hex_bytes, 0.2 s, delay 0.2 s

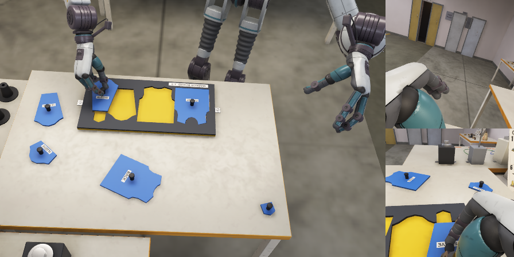R -254 1043 907, 42 89 -16, -40 2 -92, 4, tips 21 41 153, 24 74 155, 9 55 79. L 416 773 646, -67 67 -33, -37 10 93, 119, tips 21 13 152, 30 -130 154, 6 -130 154. Camera 1089, 6 81 58, 100 -7 0

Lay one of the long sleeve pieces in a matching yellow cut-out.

7FB80F8157CF81E7E5FFF8008008008008008008008008007FF7FF7FF800800800000800800800800800800800800800
